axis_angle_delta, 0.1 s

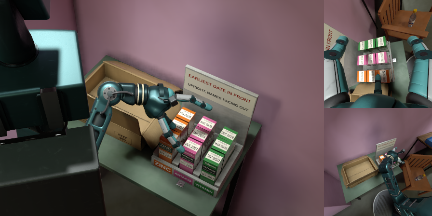R 200 -363 1036, -37 -65 -67, -22 76 -62, 148, tips 0 -84 153, 72 41 152, -73 42 152. Camera -524 -100 2002, 63 -17 -76, -22 -98 3

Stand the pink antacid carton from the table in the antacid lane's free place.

position: 0.0 0.1 0.1; rotation: -0.63 0.75 0.22 1.6; thumb: 0.0 0.0 0.0; index: 0.1 0.0 0.0; middle: -0.1 0.0 0.0
